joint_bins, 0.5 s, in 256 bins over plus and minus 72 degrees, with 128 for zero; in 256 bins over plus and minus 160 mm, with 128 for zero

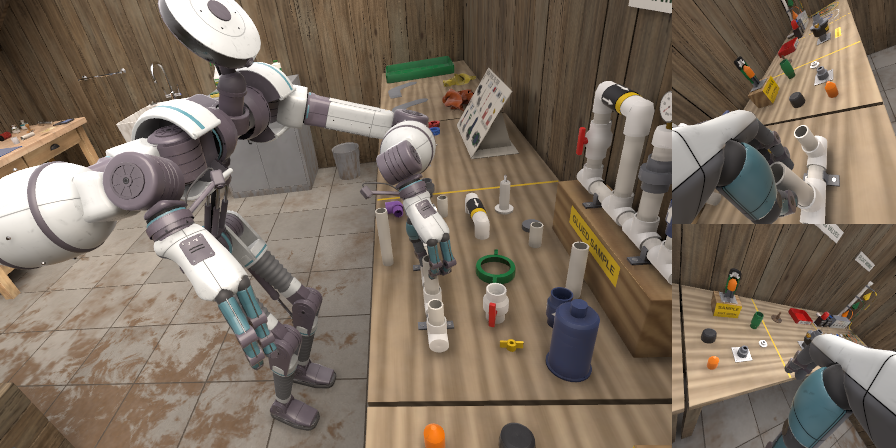R joints 109 113 -71 135 -109 76 -124, 439 -569 338, 1 1 -100, 85 -52 1, 119, tips 21 -14 152, 30 130 154, 6 130 155. L joints 92 23 -76 112 45 -73 42, 642 -157 147, 2 -1 -100, -74 68 -2, 25, tips 22 -35 153, 34 -81 155, 8 -80 154. Torso joints 460. Base. Camera 802 -898 757, -39 76 -52, 92 35 -18

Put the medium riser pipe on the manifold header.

128 128 128 128 128 128 128 255 128 128 128 128 128 128 128 128 128 127 128 128 128 127 129 128 22 127 132 130 128 126 129 128 127 129 128 128 128 128
